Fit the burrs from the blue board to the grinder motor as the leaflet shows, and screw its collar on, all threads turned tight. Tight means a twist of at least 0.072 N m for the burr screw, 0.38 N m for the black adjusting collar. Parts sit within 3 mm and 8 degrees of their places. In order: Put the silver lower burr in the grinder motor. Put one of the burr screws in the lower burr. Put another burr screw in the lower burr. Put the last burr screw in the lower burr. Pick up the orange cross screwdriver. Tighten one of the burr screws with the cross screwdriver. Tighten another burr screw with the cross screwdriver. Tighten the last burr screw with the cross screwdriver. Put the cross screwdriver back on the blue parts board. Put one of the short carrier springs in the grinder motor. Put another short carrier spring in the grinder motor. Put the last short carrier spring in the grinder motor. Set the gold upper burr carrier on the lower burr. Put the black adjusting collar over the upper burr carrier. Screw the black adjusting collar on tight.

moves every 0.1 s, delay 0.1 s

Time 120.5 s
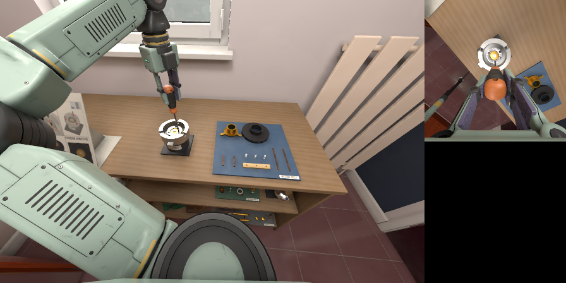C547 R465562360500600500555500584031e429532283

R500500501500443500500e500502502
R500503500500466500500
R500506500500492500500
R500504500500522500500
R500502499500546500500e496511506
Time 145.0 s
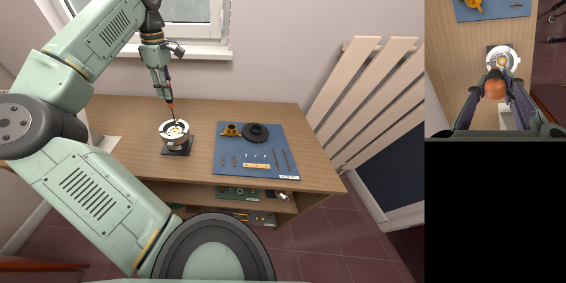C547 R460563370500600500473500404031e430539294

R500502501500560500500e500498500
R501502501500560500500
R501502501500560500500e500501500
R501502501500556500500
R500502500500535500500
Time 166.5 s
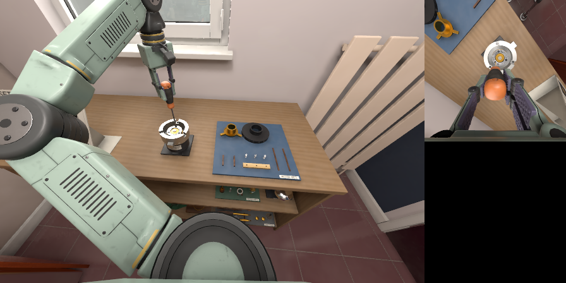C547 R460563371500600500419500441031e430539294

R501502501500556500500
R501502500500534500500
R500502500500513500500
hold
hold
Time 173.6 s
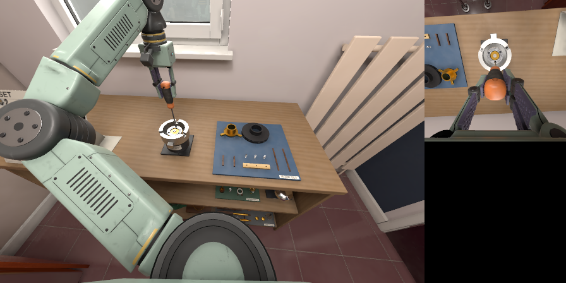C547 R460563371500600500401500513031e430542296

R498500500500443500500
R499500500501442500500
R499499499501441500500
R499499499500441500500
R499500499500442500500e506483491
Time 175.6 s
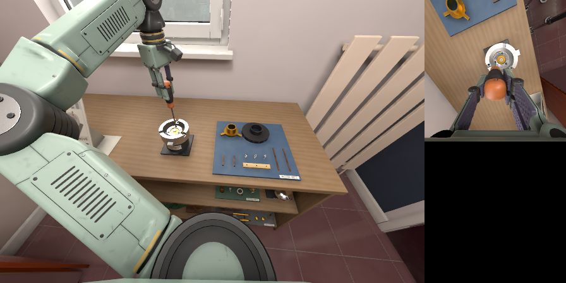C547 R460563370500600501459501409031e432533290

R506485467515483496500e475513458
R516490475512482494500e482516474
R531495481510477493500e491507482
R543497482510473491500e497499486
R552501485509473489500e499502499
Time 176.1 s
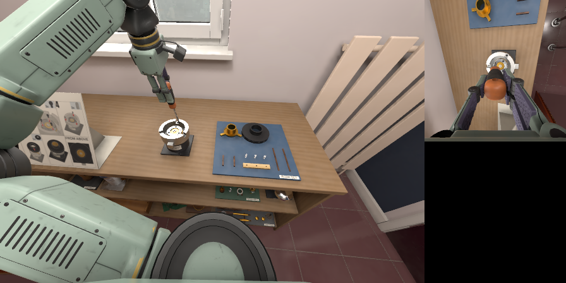C547 R467557356503597526496526404031e422537272

R557507490508474487500e500504509
R560513495507476486500e503506521
R562516497506477485500e506509531
R565518498506478485500e510506536
R565518498507479485500e517503541
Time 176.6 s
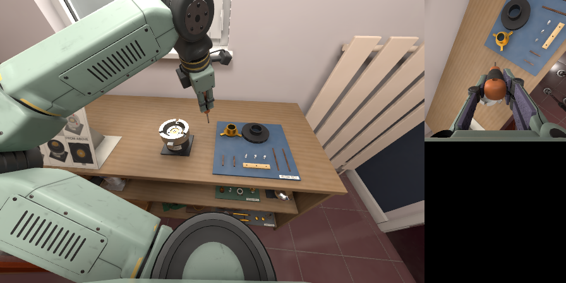C547 R497561351507590542547534419031e423539278

R566518497507478485500e524504550
R567519498506478485500e534505558
R568519499506479486500e546505563
R570518498507479486500e557498559
R572519498507478485500e568498557
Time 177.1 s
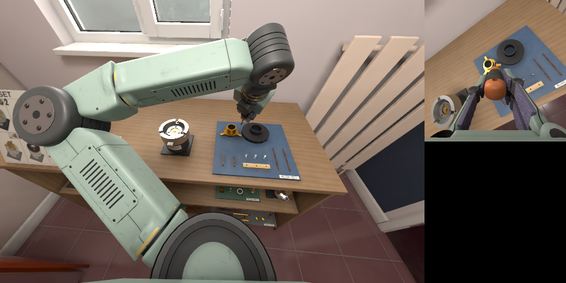C547 R532572350509583556583525449031e439540306

R567519498506480486500e571497546
R558521499505483488500e565496533
R548523499505487490507e555497522
R537527500505491492500
R528530500504494494500
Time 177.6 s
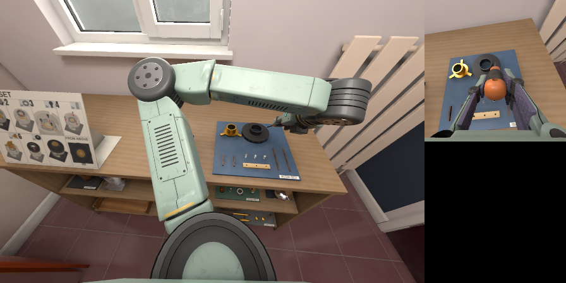C547 R566583349506574567598507483031e474538328

R521526500502496495500
R515520500501497496500
R508514500
R503510500
R500509496496500501500
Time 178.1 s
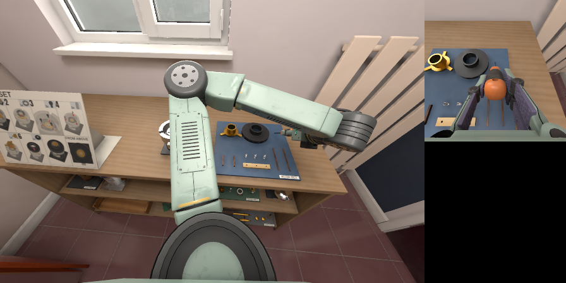C547 R576596349506571570600500491031e486542332

R500509493491500501500
R500510492488500501500
R499511492488500501500
R499511493488500501500
R499512493488500501500
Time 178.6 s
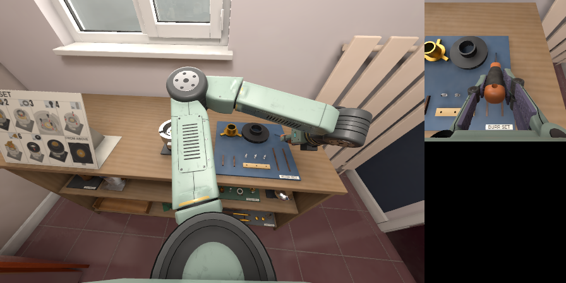C547 R576601346505581559600500491032e486546334

R499512493488500501500
R500513493488500501500
R500513494488500501500
R500513495488500501500
R499513496488500501500
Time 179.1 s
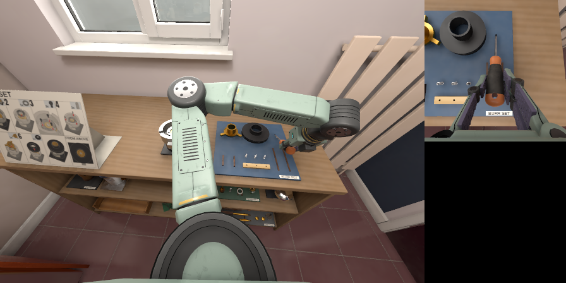C547 R576608342504592540600500491031e485552336

R499513496488500501500
R500513496489500501500
R500514497489500501500
R500514498488500501500
R499514498488500501500
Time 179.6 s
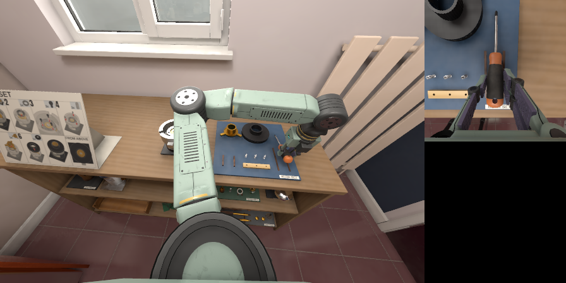C547 R576615340502598519600500491031e485560338

R499514498488500501500
R500513499489500501500
R500508500
R500503500498500500500
hold
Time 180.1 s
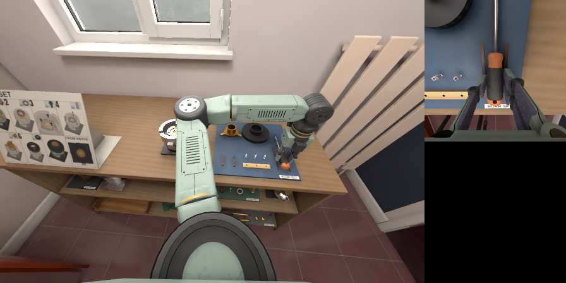C547 R575621339500600500600500491031e485567339

hold
R500501500500500500513
hold
hold
hold
hold
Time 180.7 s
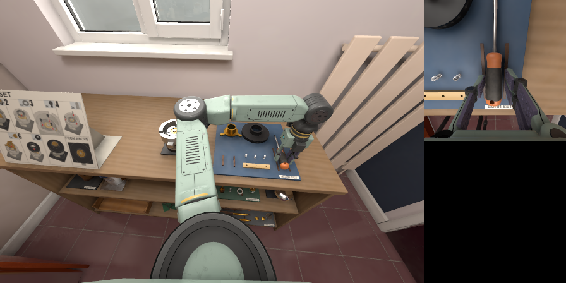C547 R575622339500600500600500491043e485567339

hold
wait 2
R500491500
R499481500
R496477500500499500500
R489478501500498500484
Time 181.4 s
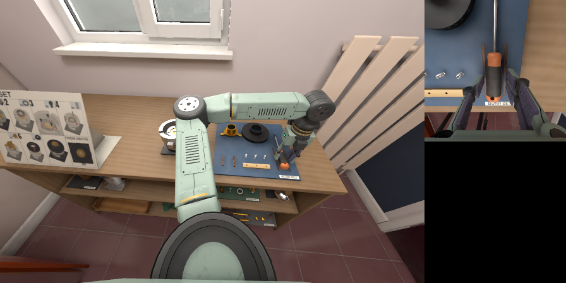C547 R575618339500600500600500491044e485565338

R474484503500496501500e476495494
R459490504500495500474e462500490
R447498505500493500500e450504485
R442503505499491500500e446506480
R447507504499492501500e451508479
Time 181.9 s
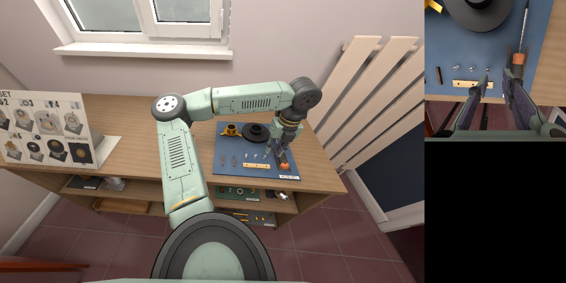C547 R559610341501600501600499499025e469563334

R456509503500495501500
R469509503500497501500
R481508502
R492505501
hold
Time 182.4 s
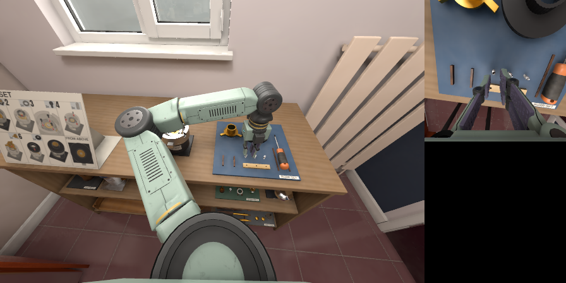C547 R538615343500600500600500508018e450567325

hold
hold
hold
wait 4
R500504500
R501506500
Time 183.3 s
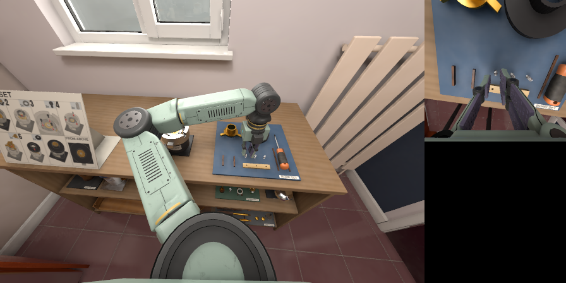C547 R537615343500600500600500508018e450567325

R501507499
R500506499
R500505500
R500503501
hold
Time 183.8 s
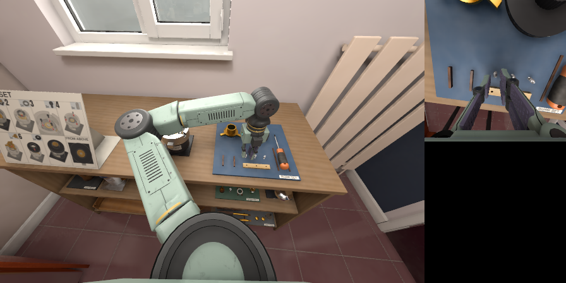C547 R538618342500600500600500508018e450568325

hold
R500500500500499500482
hold
hold
hold
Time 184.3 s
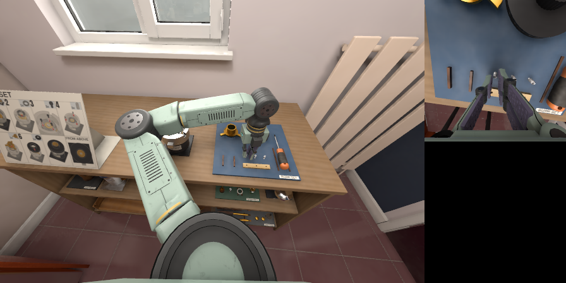C547 R538619343500600500600500509008e450568325

hold
hold
hold
hold
R500491500
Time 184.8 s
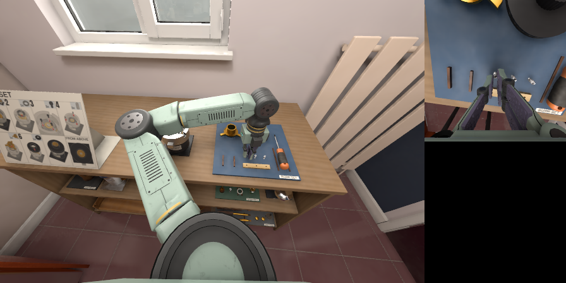C547 R538619343500600500600500509007e450568325

R499482500
R493476500
R484474502e489475487
R470473505e477475477
R474482504e480486481
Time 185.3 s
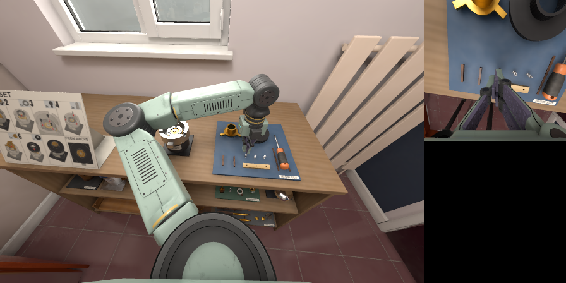C547 R533607343500600500600500509000e448562322

R489494502e492498493
hold
hold
hold
R506505499500500500510
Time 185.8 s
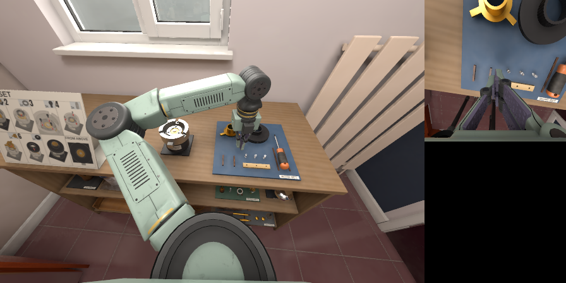C547 R528604344500600500600500509000e443558317

R513512498500500500518
R519518497
R521521496
R516518497
R509513498
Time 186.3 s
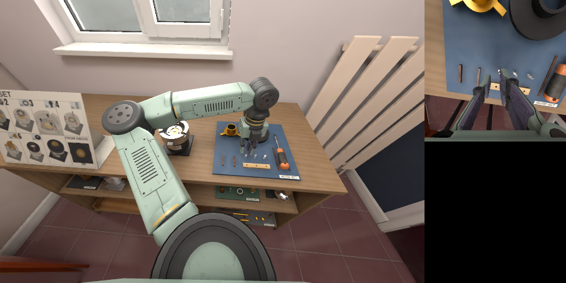C547 R536612343500600500600500509018e448560322

R504507499
hold
hold
hold
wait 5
R500503500
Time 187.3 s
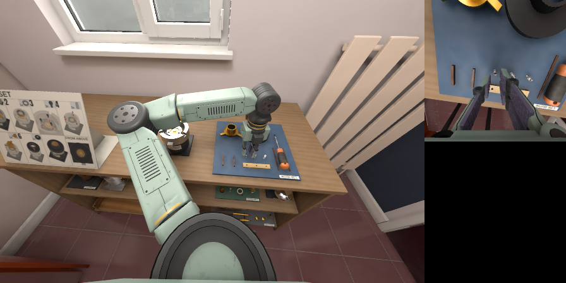C547 R537615342500600500600500509018e449561323

R500506500
R500506500
R500505500
R500504500
R499504500
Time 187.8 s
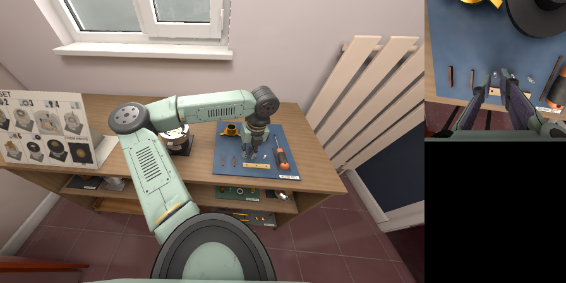C547 R537618342500600500600500509018e449562324

hold
hold
R501500500500500500482
hold
R500500500
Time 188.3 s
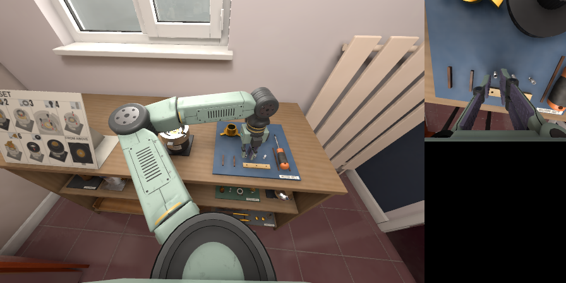C547 R537618342500600500600500509016e449563323

hold
hold
hold
hold
hold
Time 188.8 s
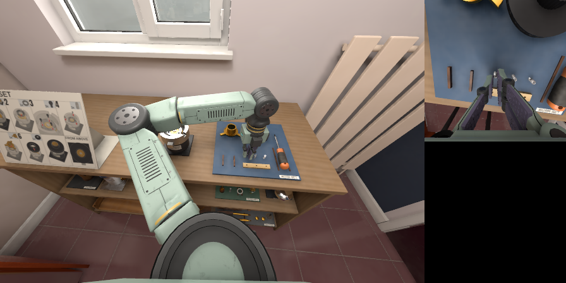C547 R537618342500600500600500509007e449563323

R500491500
R499481500
R493475501
R485474503
R470474505e479497483
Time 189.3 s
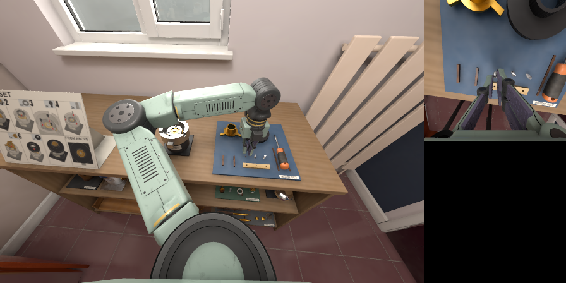C547 R535610343500600500600500509007e448560322

R455474506e469488470
R446477508e466481461
R443479509e468488461
R440481509e470486457
R439483509e474487457
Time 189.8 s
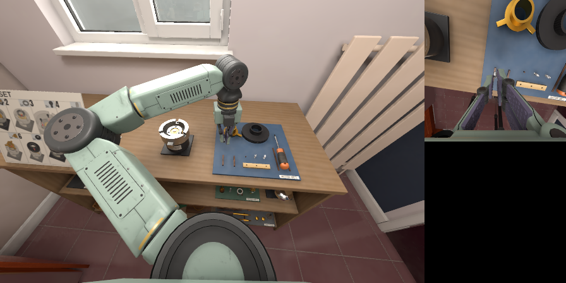C547 R509597347501600500600499509007e433554306

R439484509e479495463
R439486509e483492463
R439488509e487488464
R439489509e489494470
R439492509
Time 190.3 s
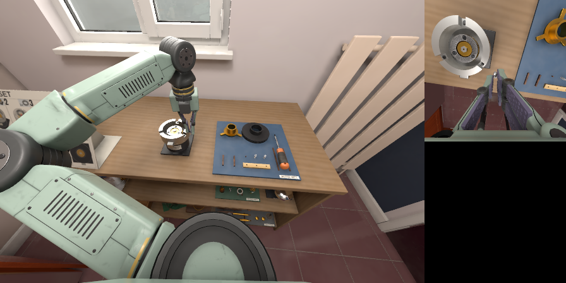C547 R476589352501600500600499509007e421548284

R442496509
R449502508e496497484
R461507506e499492487
R476510504500501501500e499497493
R490511502
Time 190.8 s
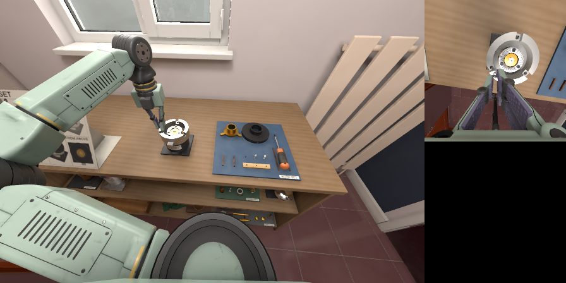C547 R449589356501600500600499509007e418548274

R497508501
hold
hold
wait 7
R500503500
R500507501
